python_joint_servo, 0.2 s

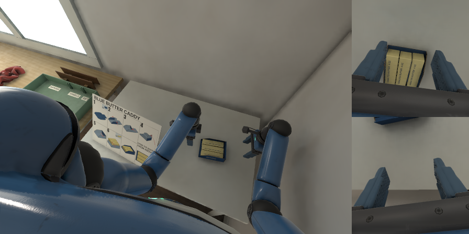R joints -2 19 87 12 -108 83, 541 -158 114, -4 20 -98, 98 22 1, 70. L joints -11 9 103 4 -111 -65, 480 121 122, 2 -7 -100, 98 22 0, 70. Torso joints 726. Base. Camera 95 31 861, 52 24 -82, 43 -90 0
right.servo_j([-0.027, 0.337, 1.515, 0.214, -1.880, 1.441])
right.gripper.move(0.070)
left.servo_j([-0.196, 0.163, 1.800, 0.071, -1.930, -1.127])
left.gripper.move(0.070)
torso.move(0.726)
base.move(0.000, 0.000, 0.000)

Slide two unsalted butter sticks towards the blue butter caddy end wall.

finish()
